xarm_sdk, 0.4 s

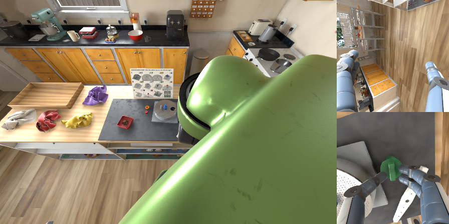R 339 -671 94, -8 -3 -100, -90 -42 9, 22, tips 0 -20 145, 12 19 147, -12 19 147. L 408 407 267, 71 41 -57, -49 -28 -82, 126, tips 0 75 145, 12 -74 147, -12 -74 147. Base. Head -54 56. Camera 74 -59 922, 33 -45 -83, -81 -59 0
right.set_servo_cartesian([339.3, -671.3, 94.1, 175.1, 0.3, -65.2])
right.set_gripper_position(151)
right.move_thumb(0.0, -20.3, 145.3)
right.move_index(11.5, 19.2, 147.1)
right.move_middle(-11.5, 19.1, 146.8)
left.set_servo_cartesian([408.2, 407.2, 266.6, -124.7, 0.1, -60.0])
left.set_gripper_position(850)
left.move_thumb(0.0, 75.2, 145.4)
left.move_index(11.5, -74.1, 146.5)
left.move_middle(-11.5, -74.1, 146.5)
base.move(0.0, 0.0, 0.0)
head.move(-53.8, 55.8)

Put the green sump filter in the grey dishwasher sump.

right.set_servo_cartesian([340.2, -671.6, 79.0, 175.1, 0.2, -65.2])
right.set_gripper_position(153)
right.move_thumb(0.0, -20.5, 145.3)
right.move_index(11.5, 19.5, 147.0)
right.move_middle(-11.5, 19.4, 146.8)
left.set_servo_cartesian([408.3, 407.3, 266.6, -124.8, 0.1, -60.0])
base.move(0.2, 0.1, 0.0)
